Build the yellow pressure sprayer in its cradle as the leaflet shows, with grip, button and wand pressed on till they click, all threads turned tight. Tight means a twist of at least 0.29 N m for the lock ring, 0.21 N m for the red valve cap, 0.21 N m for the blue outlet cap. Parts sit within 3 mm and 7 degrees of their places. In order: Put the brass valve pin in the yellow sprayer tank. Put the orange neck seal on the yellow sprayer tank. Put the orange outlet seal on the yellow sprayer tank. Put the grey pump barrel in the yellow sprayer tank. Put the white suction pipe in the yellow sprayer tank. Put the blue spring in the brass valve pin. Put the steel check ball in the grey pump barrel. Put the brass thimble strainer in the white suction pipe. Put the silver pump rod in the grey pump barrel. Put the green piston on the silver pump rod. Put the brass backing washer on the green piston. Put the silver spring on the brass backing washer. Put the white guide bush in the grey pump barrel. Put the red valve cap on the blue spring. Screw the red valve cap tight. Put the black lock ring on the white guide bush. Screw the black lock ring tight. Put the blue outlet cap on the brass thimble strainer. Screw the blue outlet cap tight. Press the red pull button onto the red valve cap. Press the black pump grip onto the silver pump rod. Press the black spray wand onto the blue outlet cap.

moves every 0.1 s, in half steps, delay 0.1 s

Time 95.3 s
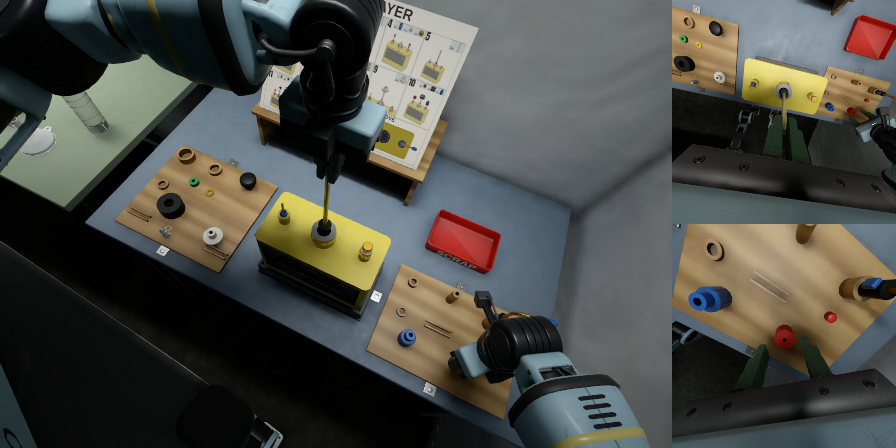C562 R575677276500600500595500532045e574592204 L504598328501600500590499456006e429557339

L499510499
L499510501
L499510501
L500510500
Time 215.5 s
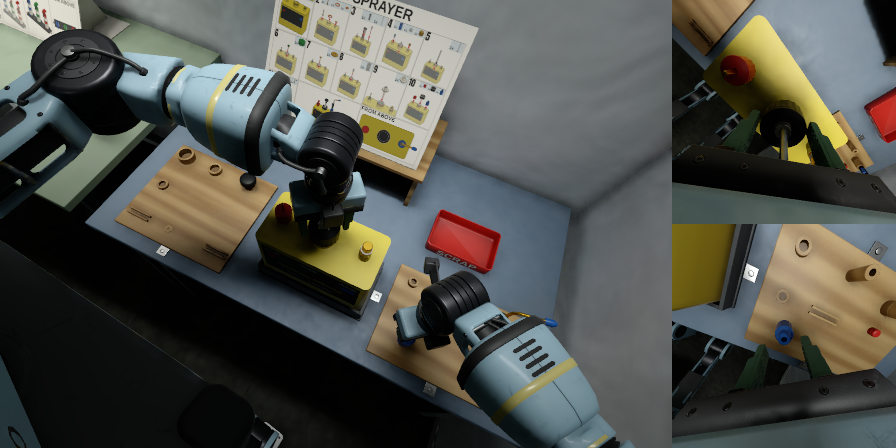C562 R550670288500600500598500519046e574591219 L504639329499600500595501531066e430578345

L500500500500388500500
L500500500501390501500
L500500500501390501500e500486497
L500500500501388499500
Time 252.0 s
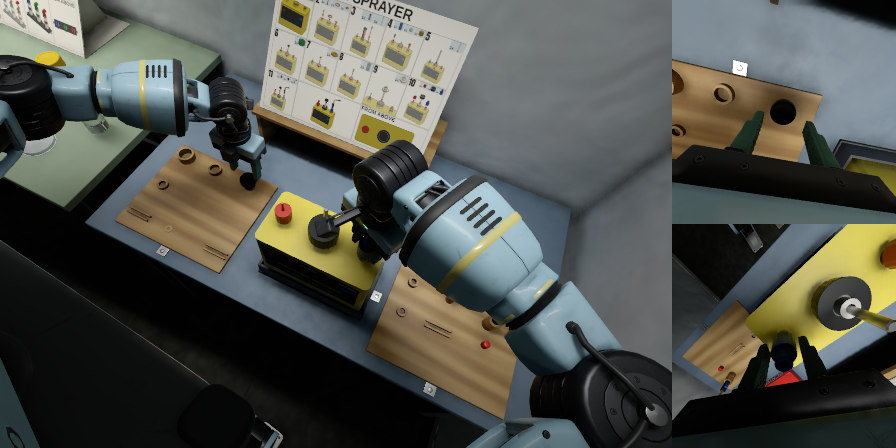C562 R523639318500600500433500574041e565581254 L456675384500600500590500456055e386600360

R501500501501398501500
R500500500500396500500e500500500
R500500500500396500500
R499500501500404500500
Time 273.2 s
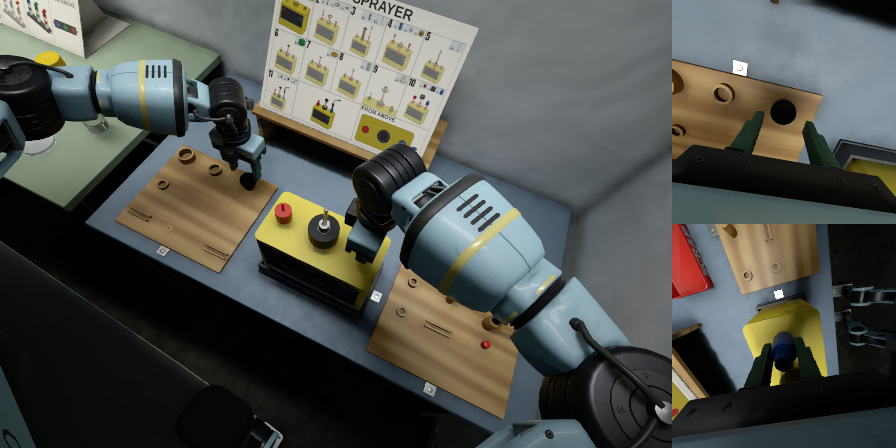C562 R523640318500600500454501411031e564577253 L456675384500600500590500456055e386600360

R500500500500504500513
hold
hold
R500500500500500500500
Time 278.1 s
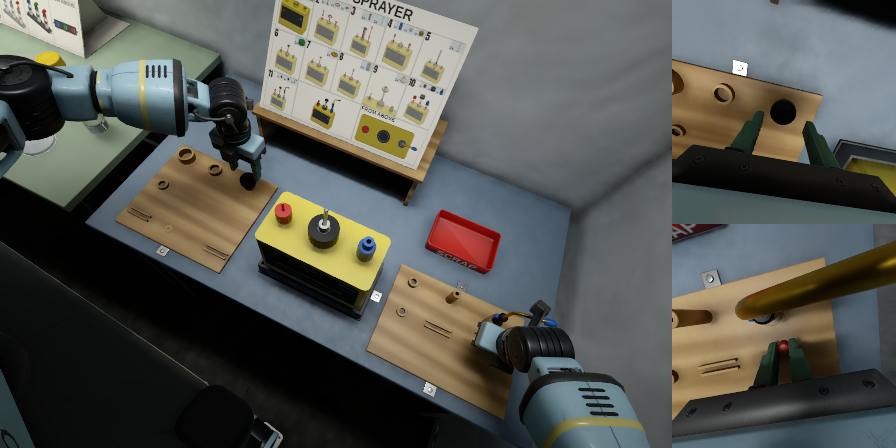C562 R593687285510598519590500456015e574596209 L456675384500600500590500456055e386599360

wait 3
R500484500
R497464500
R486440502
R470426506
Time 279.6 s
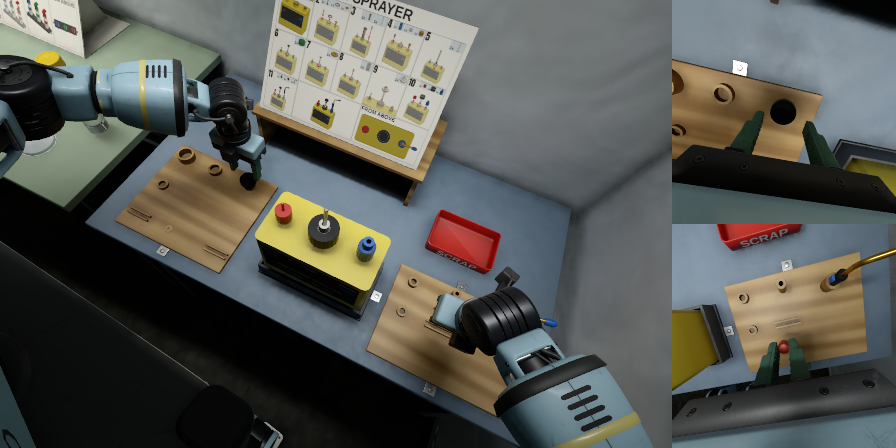C562 R562658290510598519590500456015e574588207 L456675384500600500590500456055e386599360

R410452523
R413452526
R414452530
R415452535
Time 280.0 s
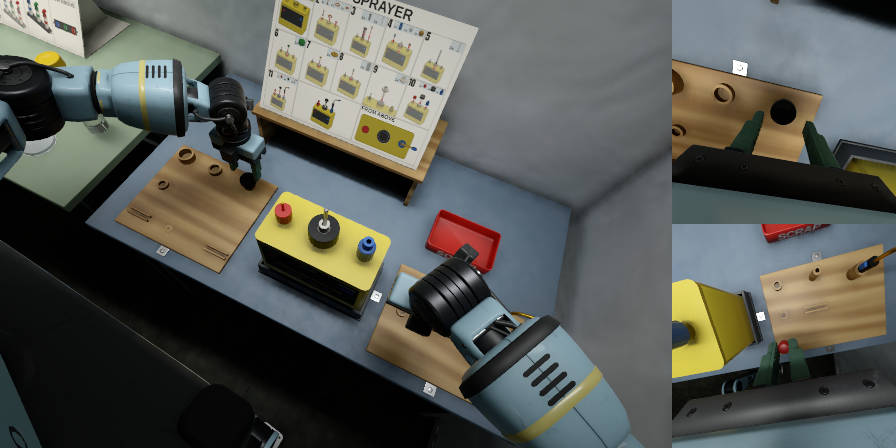C562 R543648295510598519590500456015e574583218 L456675384500600500590500456055e386600360

R416452539
R420452543e474462590
R423450549
R423452552
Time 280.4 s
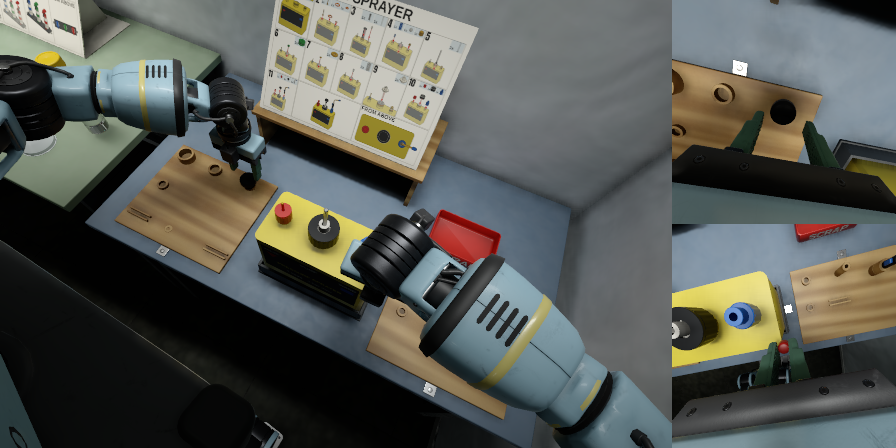C562 R525637304509598519590500456015e571576236 L456675384500600500590500456055e386600360

R426452555
R428452558
R428452561e443462577
R431454561
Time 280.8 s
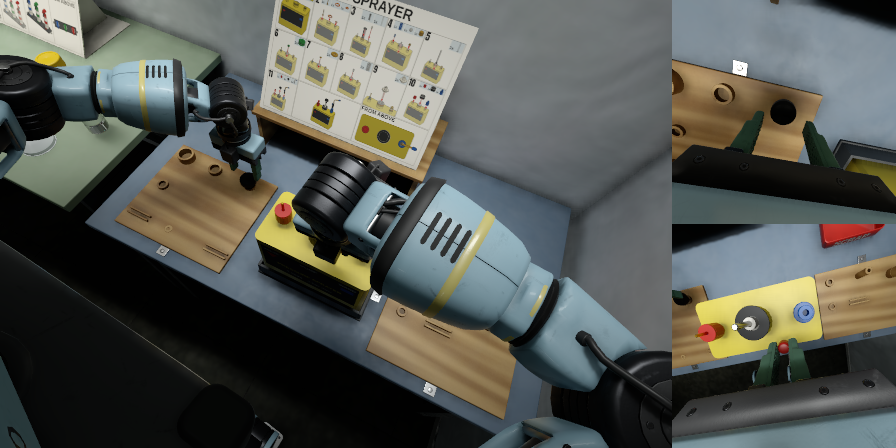C562 R508626316509598519590500456015e562570255 L456675384500600500590500456055e386600360

R431452561
R432458560
R440470556
R447490546
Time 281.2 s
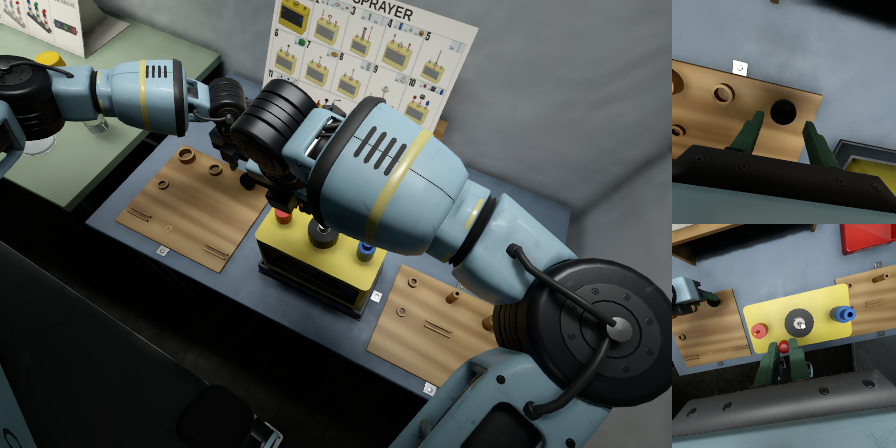C562 R493616329509598518590500456015e548563270 L456675384500600500590500456055e386600360

R463520531e462502532
R479544519
R491548508
R499538501
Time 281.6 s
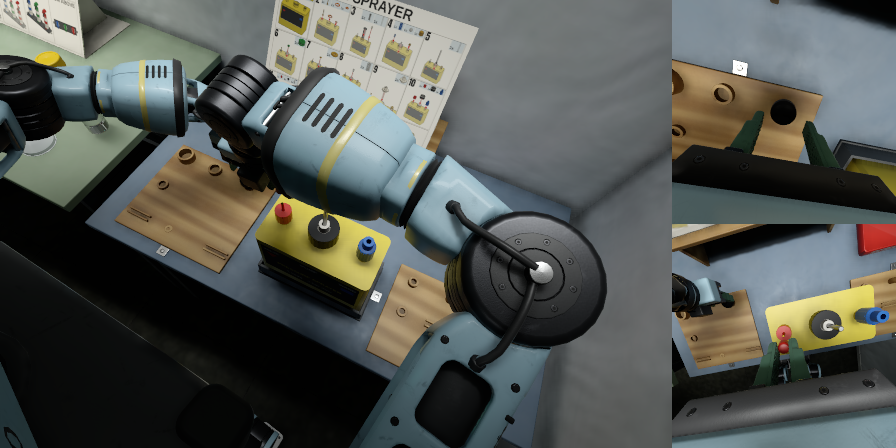C562 R485619336509598519590500456015e540564278 L456675384500600500590500456055e386600360

R500520500
hold
hold
hold
hold
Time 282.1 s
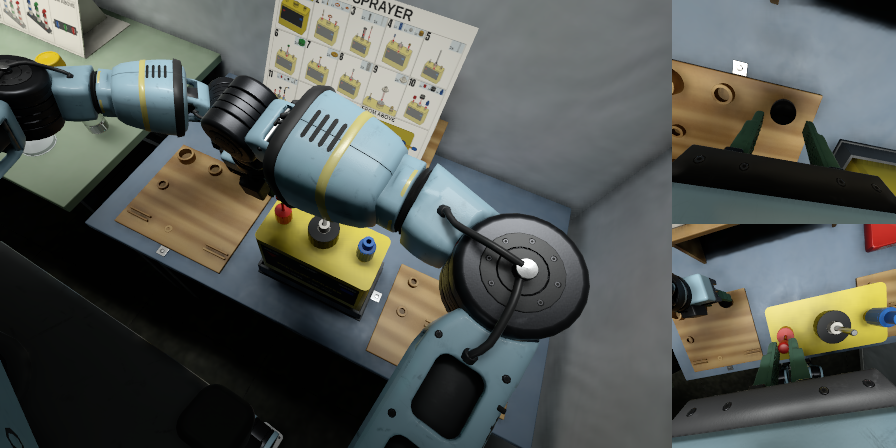C562 R485624337509598519590500456015e540567279 L456675384500600500590500456055e386600360

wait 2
R500504500 L500502500
R500508500 L500506500
R501510501 L500510500
R501510501 L499512501
R500512500 L499510501
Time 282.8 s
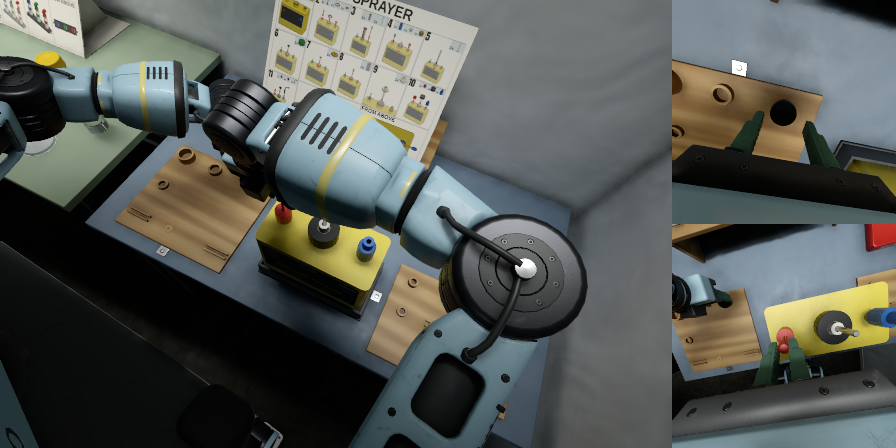C562 R485626337509598519590500456015e540568279 L456676384500600500590500456055e386600360

R500512500 L500510500
R501510501 L500510500500502500500
R501510501 L500510500
R500512500 L499510501
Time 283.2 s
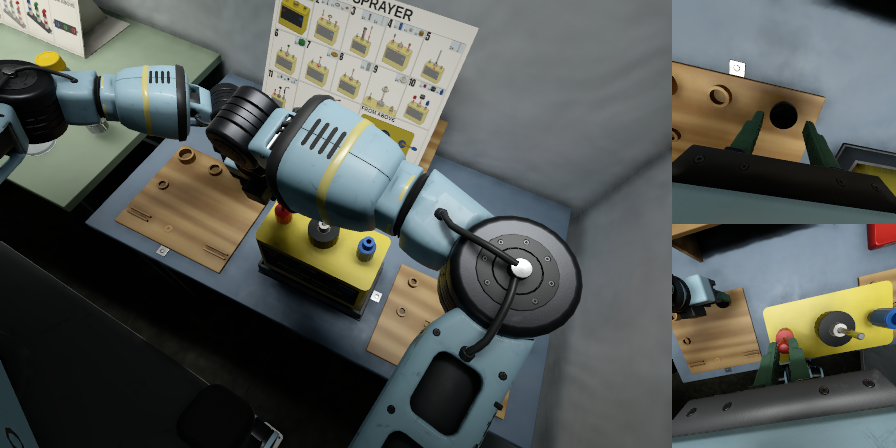C562 R485628337509598519590500456015e540569279 L456678384500600500590500456055e386601360

R501512499 L500512500
R500510500 L500512500
R500510500 L500510500
R500510500 L500510500
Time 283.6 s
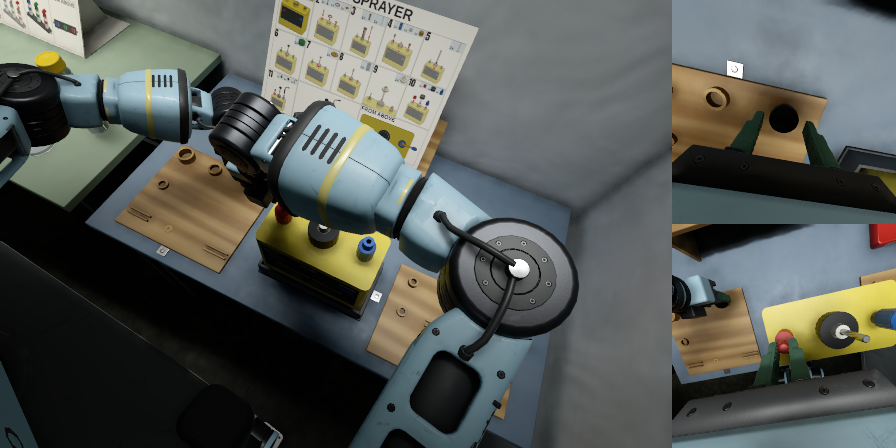C562 R485630337509598519590500456015e541570279 L456681384500600500589500455055e387603359

L500510500
L500510500
L500510500
L501508499
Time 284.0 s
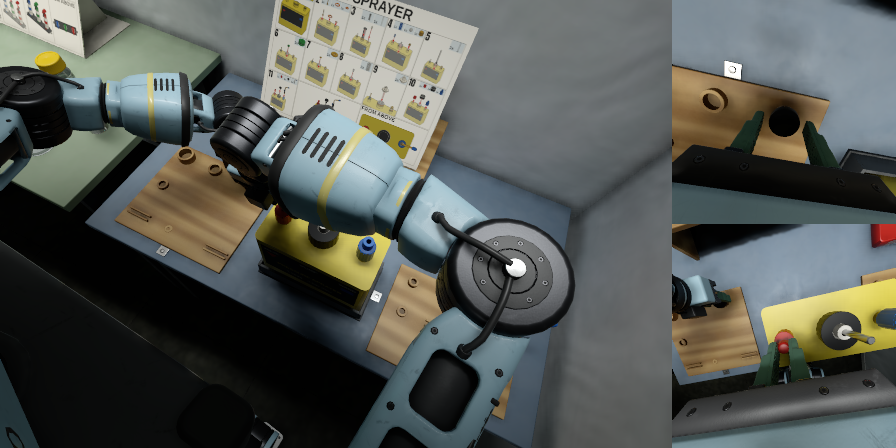C562 R485632337509598519590500456015e541571279 L455683385500600500589500455055e387604359

hold
hold
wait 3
R500502500
R500506500
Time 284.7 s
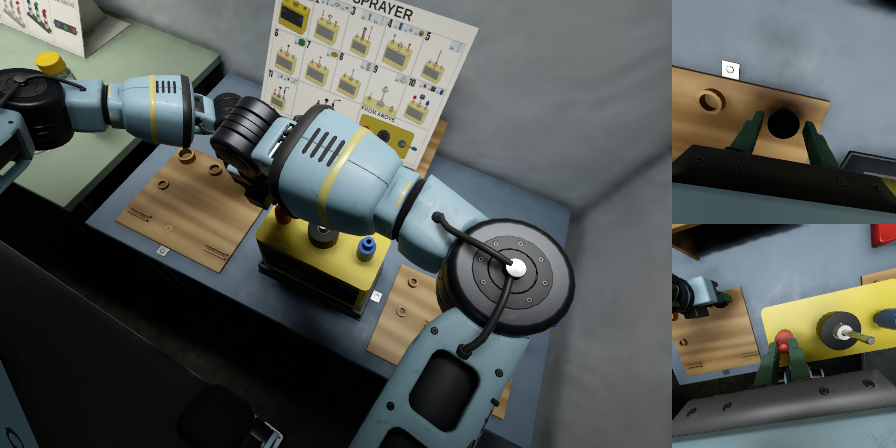C562 R485632337509598519590500456015e541571279 L456684384500600500589500455055e387604359

R500510500
R500512500
R501518499
R501522499
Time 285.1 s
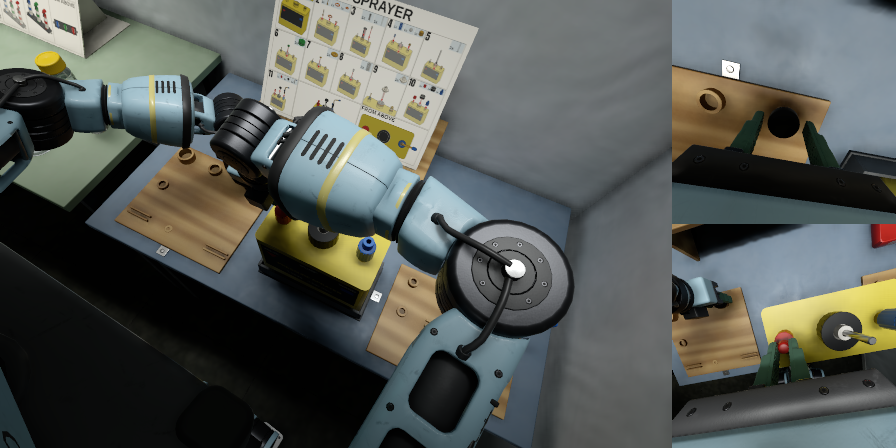C562 R485632337509598519590501456015e541571280 L456684384500600500589500455055e387604359

R501526499
R501530499
R501534499
R501538499
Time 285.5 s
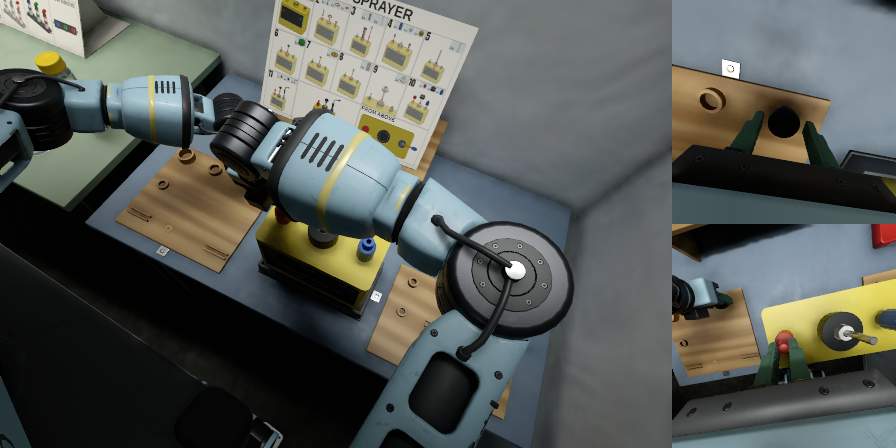C562 R485632337509597521590501456015e541572279 L455684384500600500589500455055e387604359

R501502501497500500500
hold
hold
L500498500
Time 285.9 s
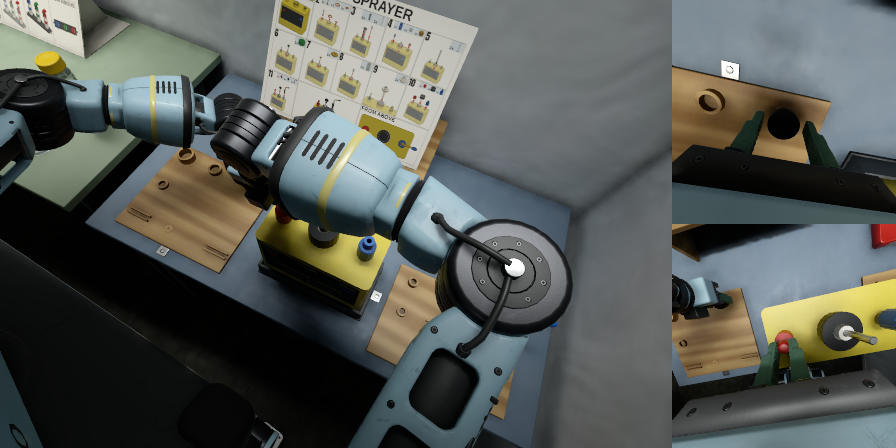C562 R485632337509598519590500456015e541572280 L456684385500600500589500455055e387604359

R500502500
hold
R501500499
R501498499497500500500
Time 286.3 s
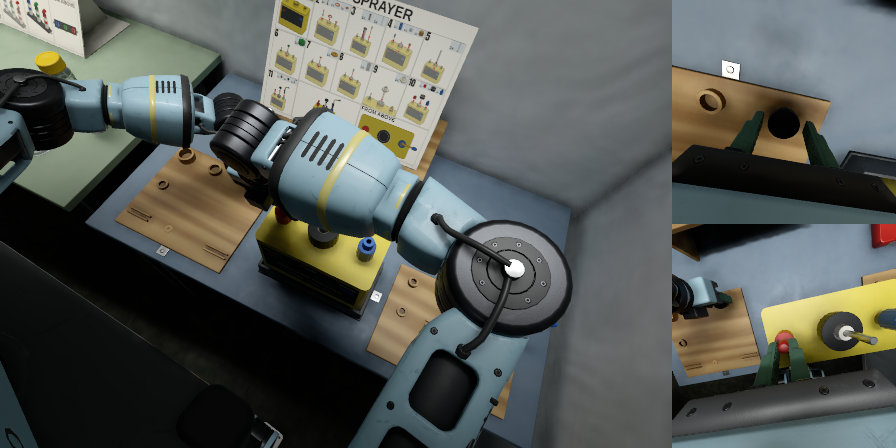C562 R485632337509598520590500456015e541572280 L456684384500600500589500455055e387604359

hold
hold
hold
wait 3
R500496500500500500512 L500500500500500500460
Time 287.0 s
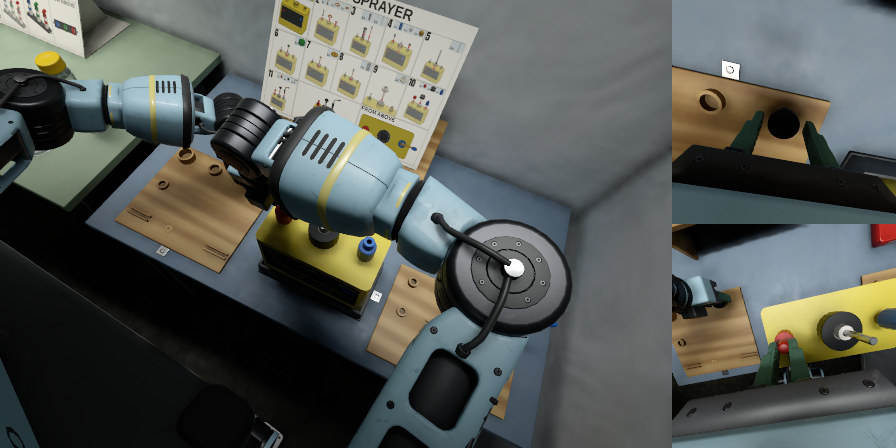C562 R485632337509598519590500456015e541572280 L456684384500600500589500455055e387604359

L500500500500500500460
L500500500500500500460
L500502500500500500490
L500502500500500500490
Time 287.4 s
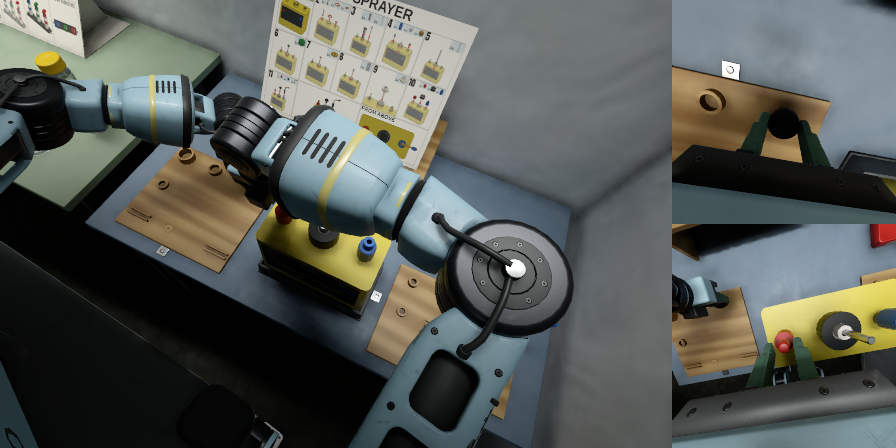C562 R485632337509598519590500456027e541572280 L456684385500600500589500455040e387604359

L500500500500500500490
R500502500 L500500500500500500490
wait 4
R500482500 L499484499
R501462499 L500464497
R509438498 L509440489
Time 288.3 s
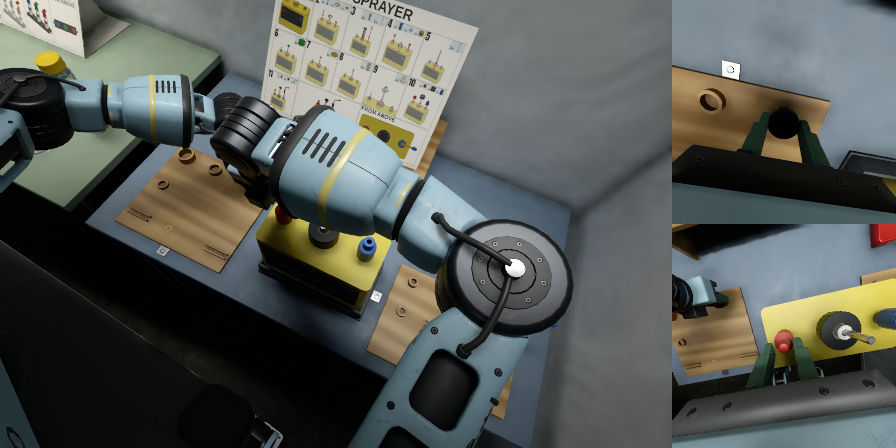C562 R485631337509598518590500456027e541571280 L456683384500600500589500455039e387604359

R520426492500502500504 L521426478
R543432485499512501500e524462467 L533420465
R569452477497522503500 L542422451
R588480471496532501500 L548424445
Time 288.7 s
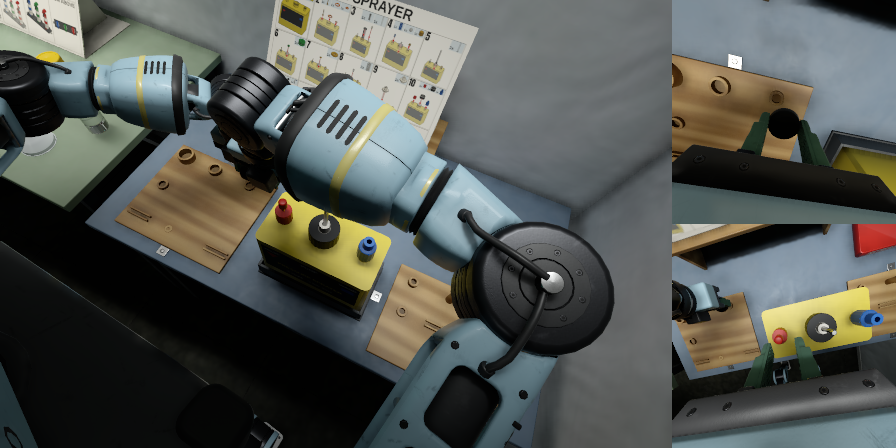C562 R490617335509598518588500453031e543564275 L460668380500600500589500455039e387597360

R598502464496538501500 L549424444
R602514463494542503500e556510440 L548426445
R601518464496544504500e551510440 L548426445
R598518464496542504500e548512437 L548424445
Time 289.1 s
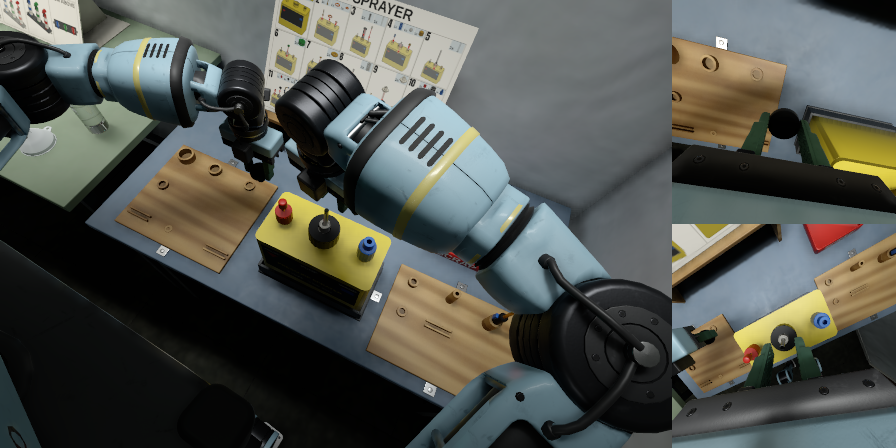C562 R510615328511599512573500431031e555564263 L470651368500600500589500455039e394589360

R599520463496542504500e544518438 L548424445
R601518464496542504500e539520439 L548426445
R599516466498542504500e534514439 L548424445
R599516466498542504500 L548424445
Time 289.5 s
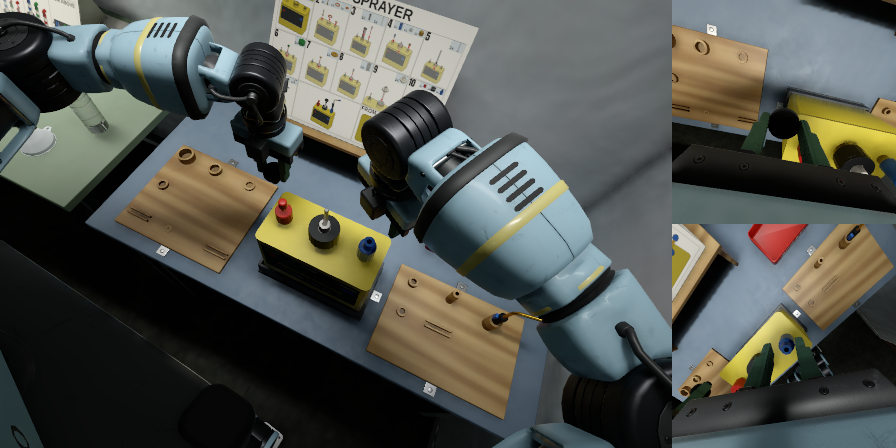C562 R532619320510599506547500412031e564568250 L480635356500600500589500455039e403581358

R598518464498542504500 L548428445
R599516466498542504500 L548424445
R599518466498542504500e511510471 L548426445e554452467
R599518466498542504500e515514454 L548426445
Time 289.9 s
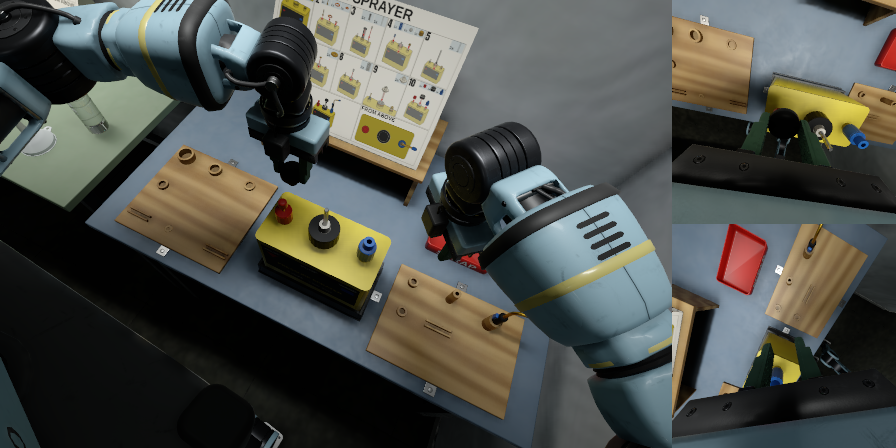C562 R553623312508600502517500401031e570572237 L490619344500600500589500455039e414573353

R596516466501542504500e513518455 L546428450
R598520464501542504500e513520461 L540440455
R598518467501542504500e509514465 L533454462
R596528469501542504500e507514475 L524486473
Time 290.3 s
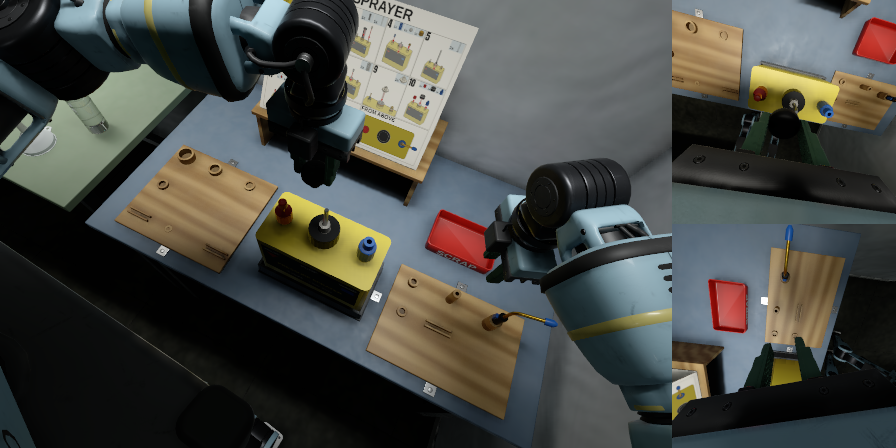C562 R574627304504600500485500401031e573575227 L500603332500600500589500455039e425563344

R589534473501540504500 L515512484
R570548476501528504500 L507530493
R550558484501516501500 L501530499
R532568490 L499520501
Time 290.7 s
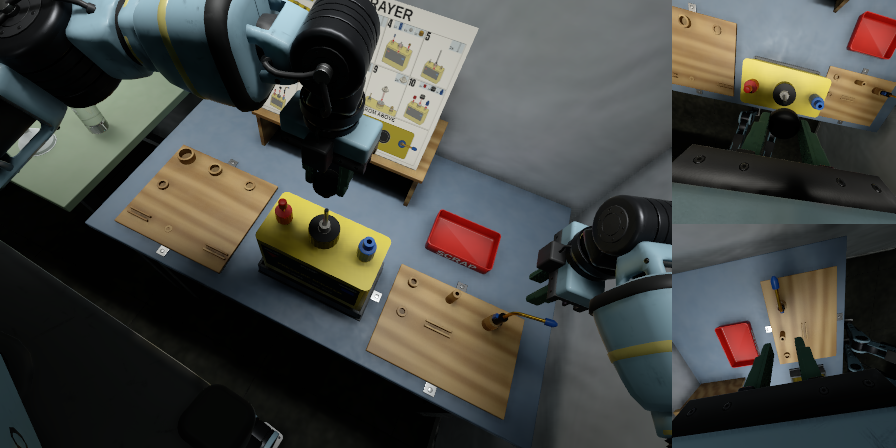C562 R593634298500600500459500409031e574579223 L504604328500600500589500455039e429563342

R517568495 L499506501
R507556496
R501540499
R500520500
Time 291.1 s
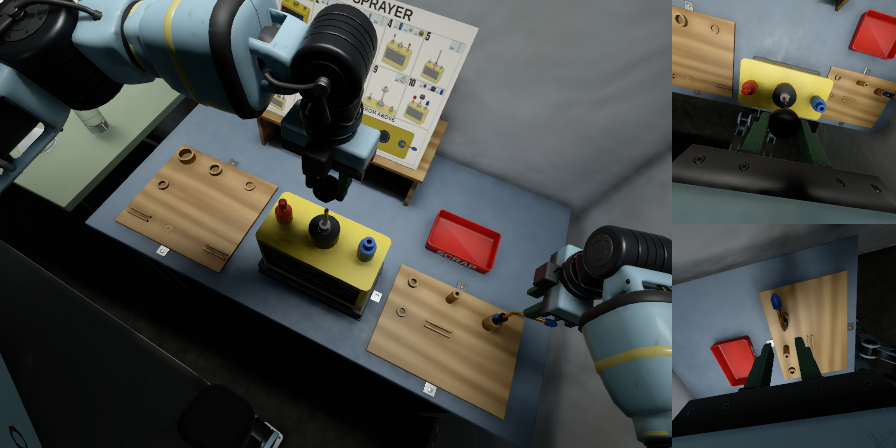C562 R598648296500600500456500410031e574585223 L504607328500600500589500455039e429565343

hold
L500500500
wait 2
R500504500 L501502499
R500508500 L500506500
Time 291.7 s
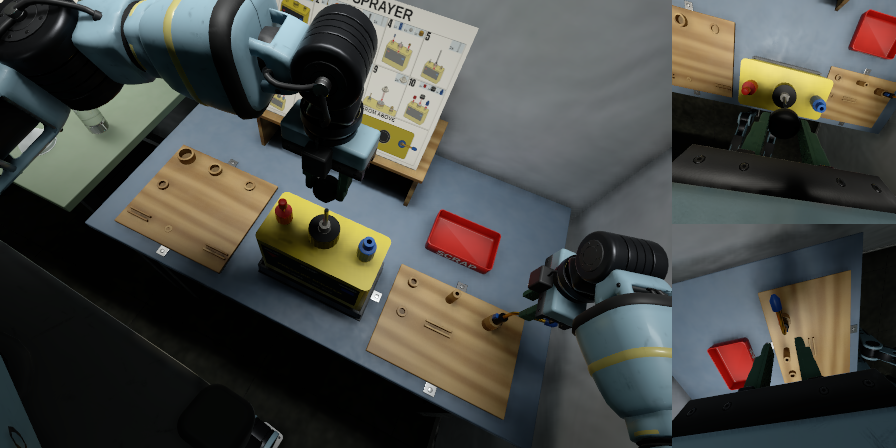C562 R598651296500600500456500410031e574586223 L504607328500600500589500455039e429565343

R499510499 L500510500
R499510499500502500500 L501512501
R499510499 L501512501
R500512500 L500510500
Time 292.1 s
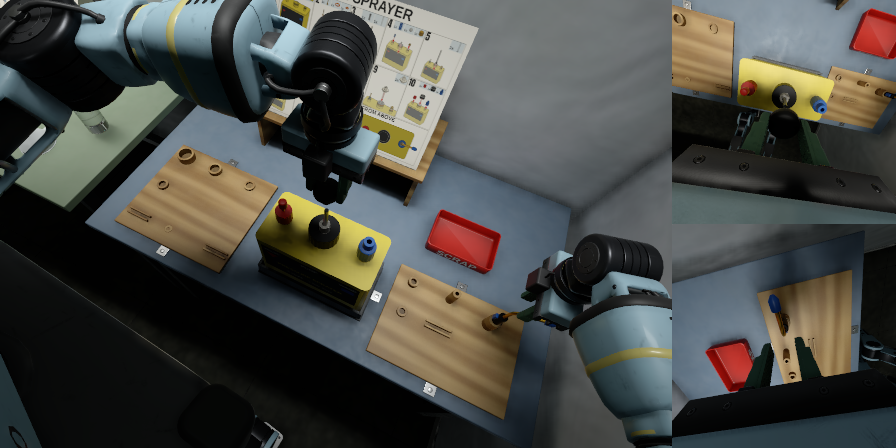C562 R598653296500600500456500410031e574587223 L504608328500600500589500455039e429566343

R500512500e500496506 L500510500
R500510500 L501510501
R499508501 L501510501
R499512499 L500510500
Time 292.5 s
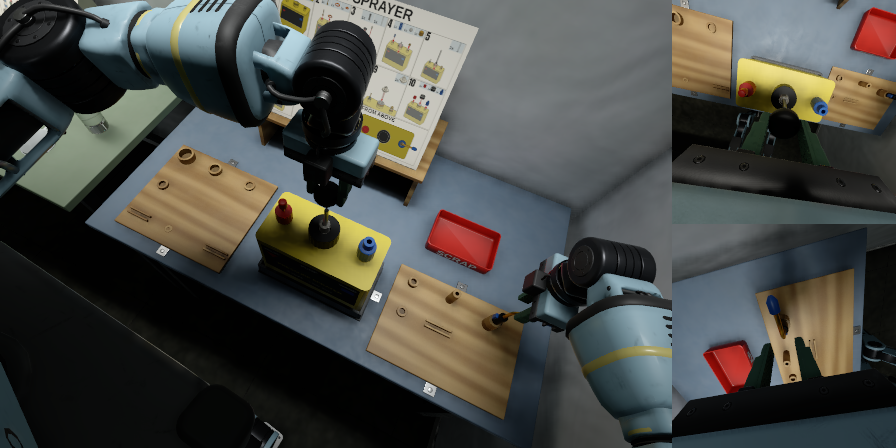C562 R598655296500600500456500410031e574586224 L504611328500600500589499455039e429567343

R499510499 L500510500
R500510500 L500510500
R500510500 L501512499
R500512500 L501510499
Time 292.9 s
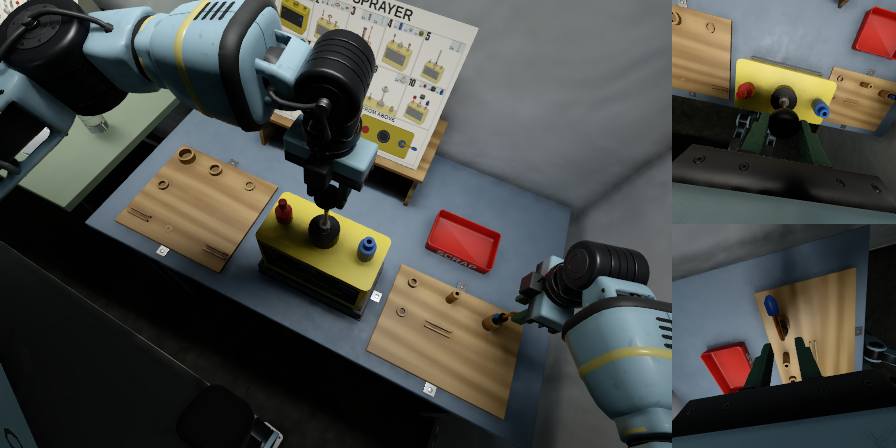C562 R597657295500600500455500410031e574587224 L504613328500600500589500455039e429568343

R499512499 L500510500
R499510499 L500510500
R500510500 L500510500
R500510500 L500510500
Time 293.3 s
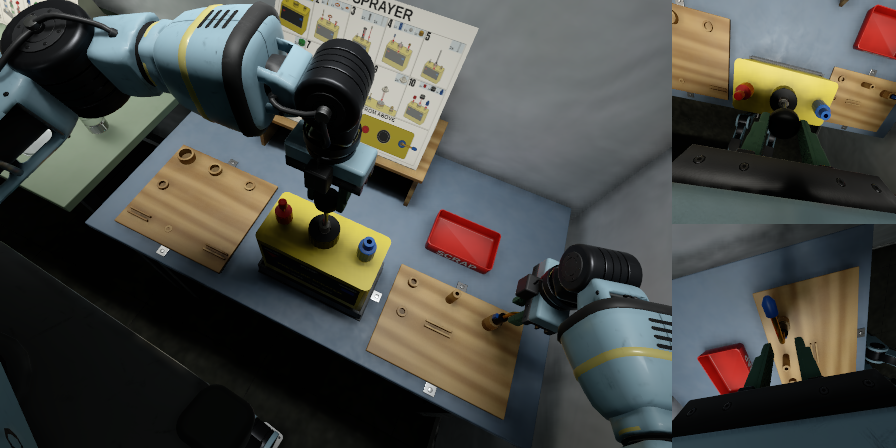C562 R597660295500600500455500410031e574588224 L504615328500600500589500455039e429569344

R500510500 L500510500
R500510500 L500510500
R500512500 L500510500
R500512500 L500510500
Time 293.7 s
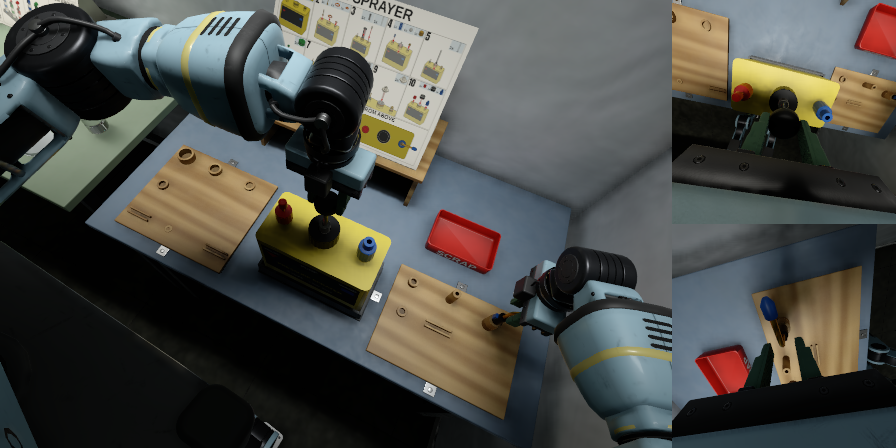C562 R597662295500600500455500410031e574589224 L504617328500600500589500455039e429570344

R500510500 L500508500
R500510500 L500504500
R500510500
R500510500
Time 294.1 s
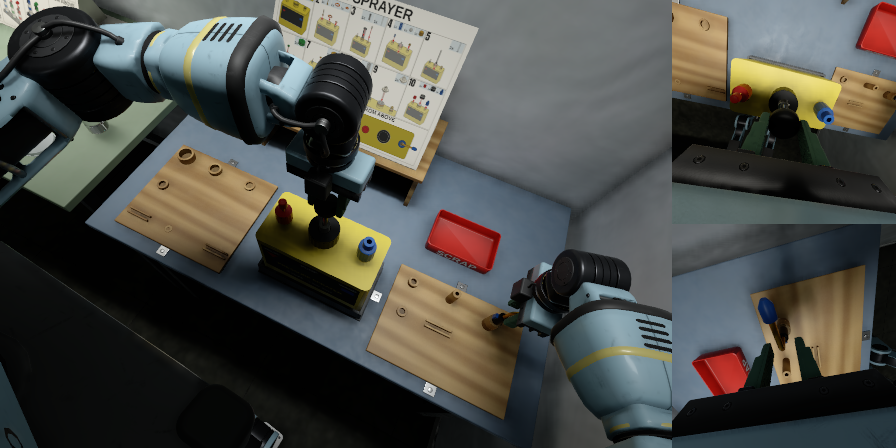C562 R597664295500600500455500410031e574590225 L504619328500600500589500455039e429571344

R500512500
R500512500
R500510500
R500510500
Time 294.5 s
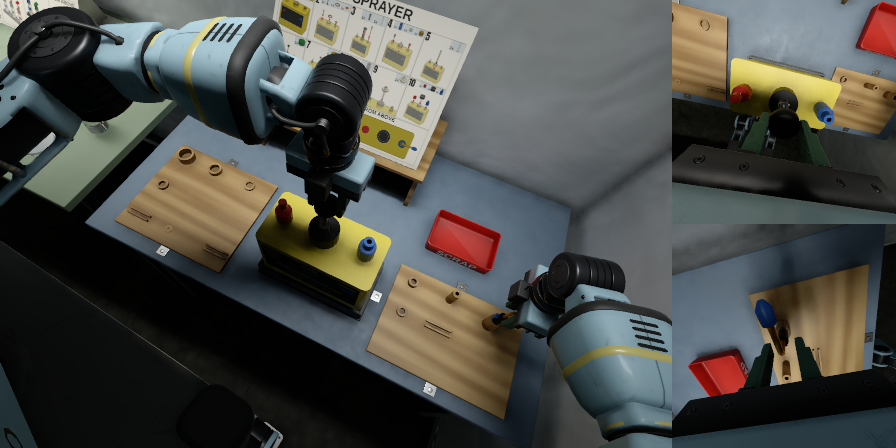C562 R597667295500600500455500410031e574591225 L504619328500600500589500455039e429571344

R500510500
R500510500
R500512500
R500512500
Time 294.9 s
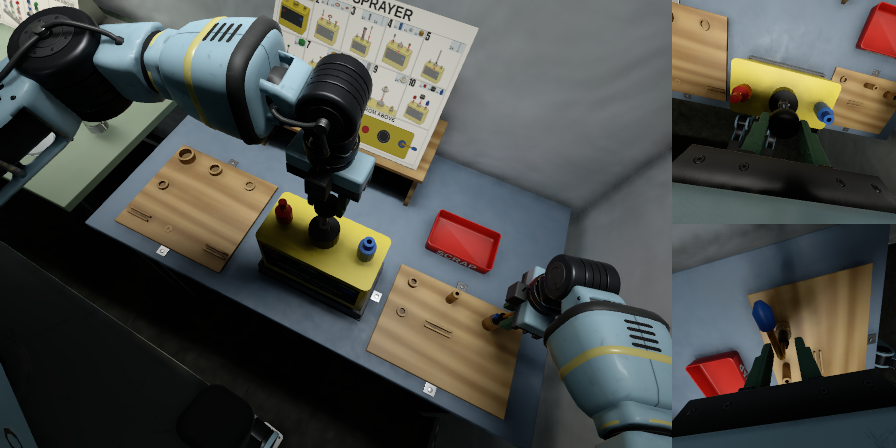C562 R597669295500600500455500410031e574592225 L504619328500600500589500455039e429571344

R500510500
R500510500
R500510500
R500510500
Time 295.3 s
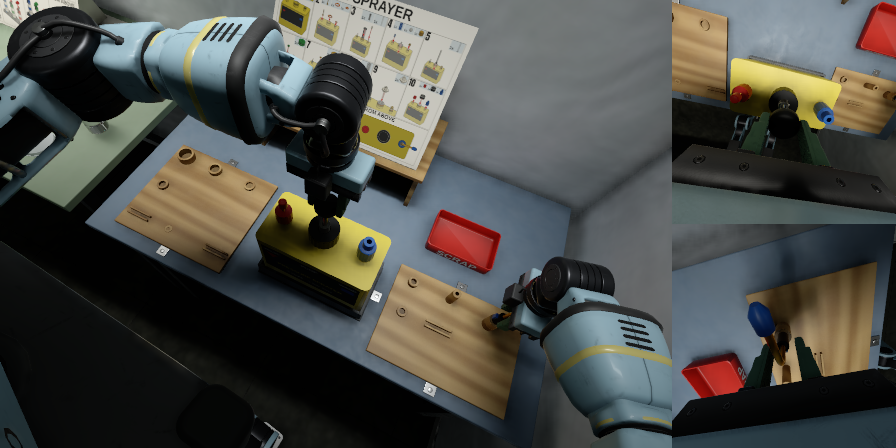C562 R597671295500600500455500410031e574593226 L504619328500600500589500455039e429571344

R500510500
R500512500
R500510500
hold
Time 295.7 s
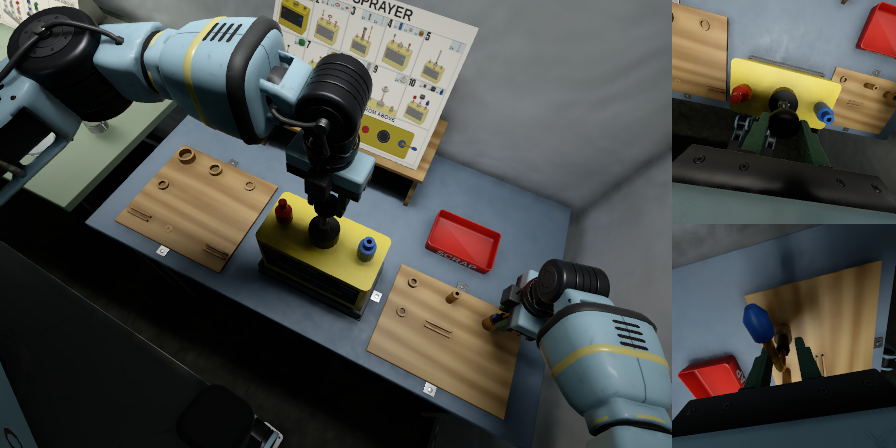C562 R597674295500600500455500410031e573594227 L504619328500600500589500455039e429571344

hold
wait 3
L500502500
L500508500
L500510500
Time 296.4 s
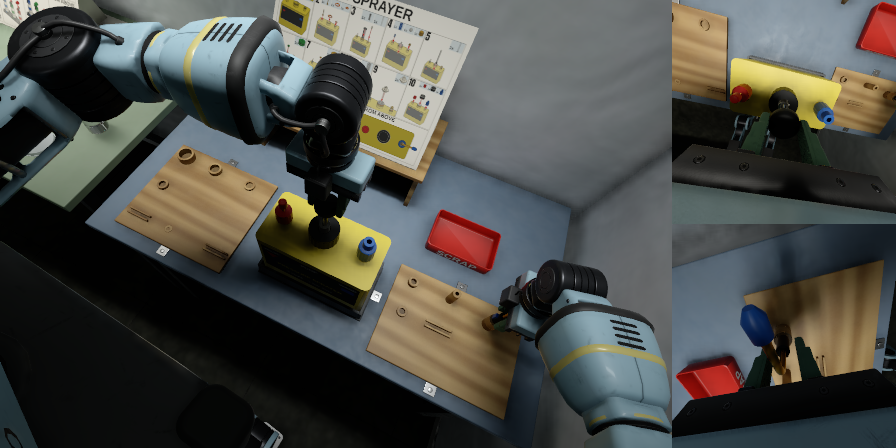C562 R597674295500600500455500410031e573595227 L504619328500600500589500455039e429571344

L500514500
L501518501
L501522501
L500526503
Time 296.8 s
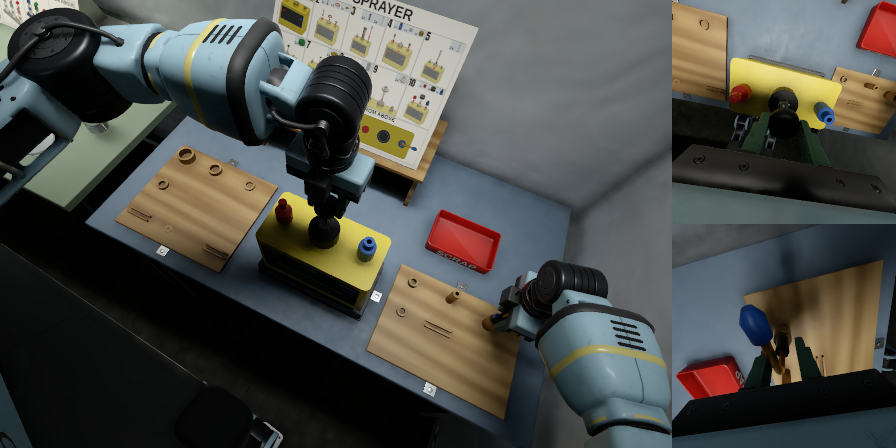C562 R597674295500600500455500410031e573594227 L504620328500600500589499455039e429572344

L499530501
L499536501
R501502501 L503502503500500500500
L501500501499500501500
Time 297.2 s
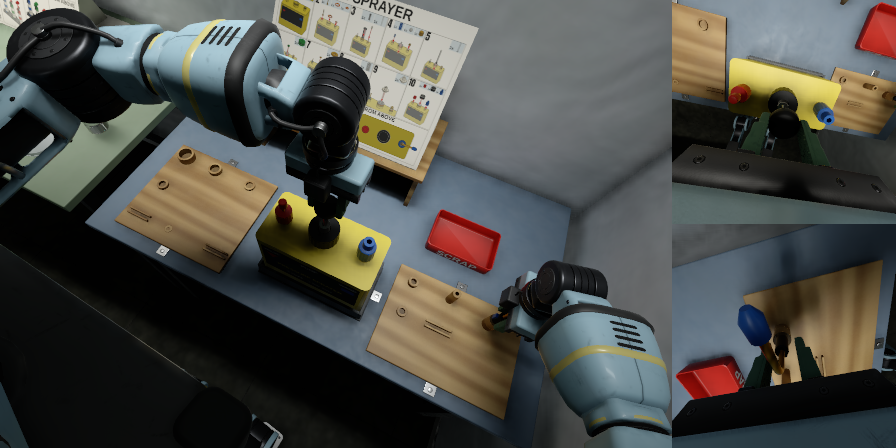C562 R597674295500600500455500410031e573595227 L504620328501600500589499455039e429572345

L501502501500500500500
hold
hold
hold
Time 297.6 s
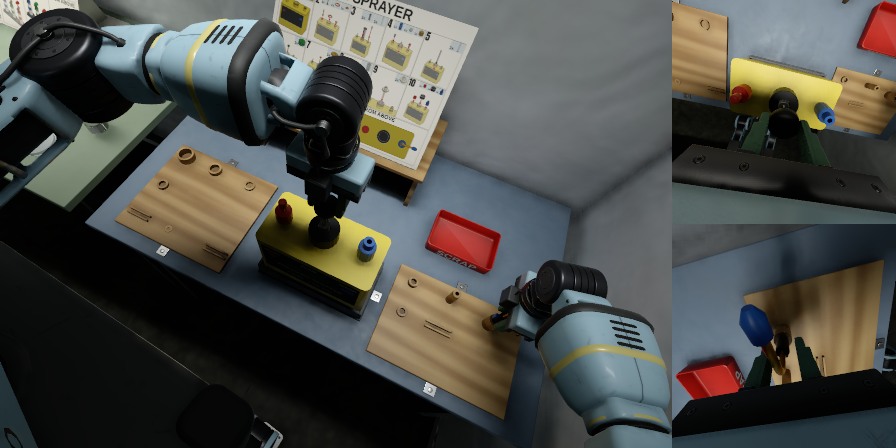C562 R597674295500600500455500410031e573595227 L504620328500600500589500455039e429572344

L501500501500500500500
L500500500
hold
L499500499
L499498499
hold
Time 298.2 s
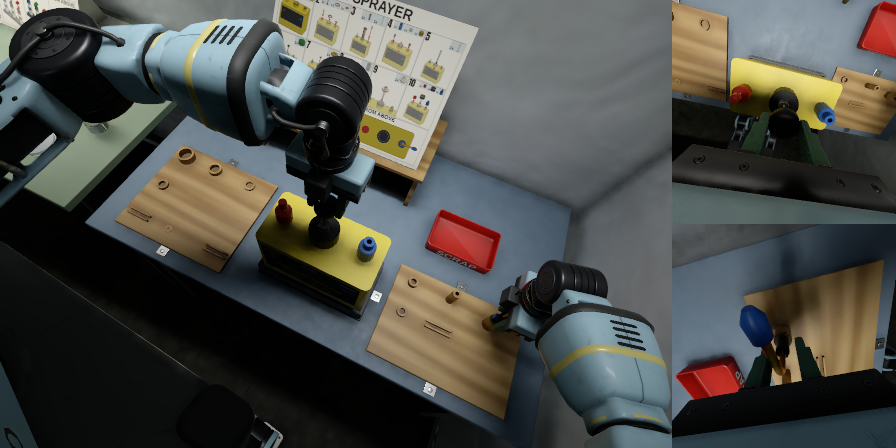C562 R597674295500600500455500410031e573595227 L504620328500600500590500455039e429572344

hold
hold
R501500501 L500500500500500500514
R501500504500500500469
hold
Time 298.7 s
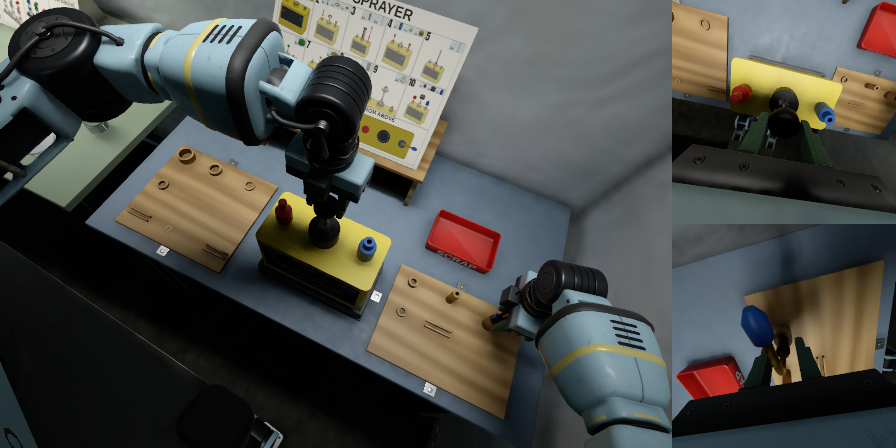C562 R597674295500600500455500410031e573595227 L504619328500600500590500455049e429572344

hold
hold
hold
hold
R501486501 L500484500
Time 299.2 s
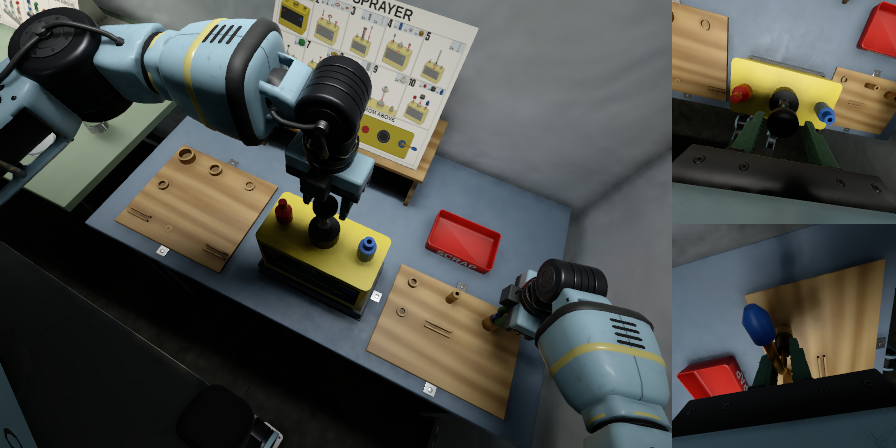C562 R597674296500600500455500410016e573595227 L504619328500600500590500455053e429572344

R501466501 L497464500500500500537
R500438500 L484450501
R499422501 L467450503
R483416505 L440462506
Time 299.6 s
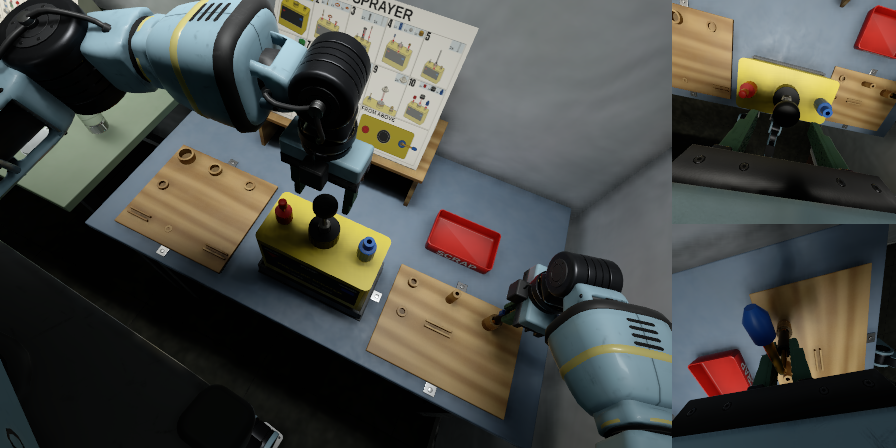C562 R598665296500600500455500410016e574592226 L502612328500600500589500455078e428568344

R464420511e502466496 L413478509
R443430517e500468500 L398488513
R427438521e499472501 L391490511
R418442521 L391490511
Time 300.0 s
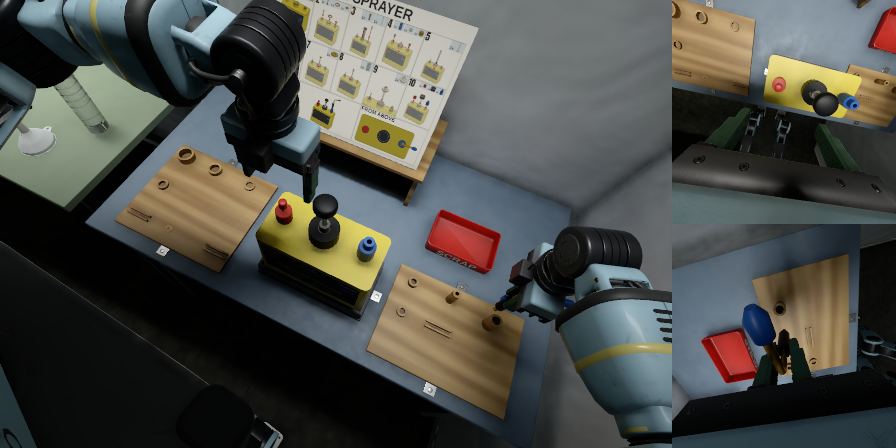C562 R588649299500600500456500410016e574585224 L483607330501600500590499455090e413565352

R418442524 L391490511
R418442524 L389492512e396500517
R418442524 L389492512e395502510
R418442524 L391490511e394504503
